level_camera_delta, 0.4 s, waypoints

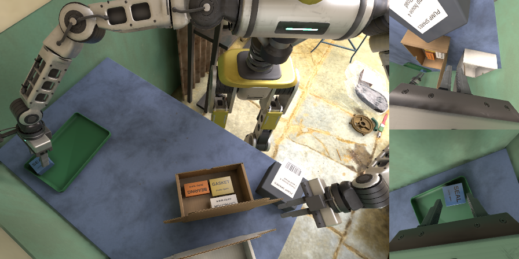R -498 744 253, -27 91 -31, -75 0 66, 60. L 269 656 74, -69 71 -13, 18 0 -98, 12. Base. Camera 802, 3 90 44, 100 -3 0

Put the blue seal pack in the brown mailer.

R500535499500501500494 L500500500 B500500500
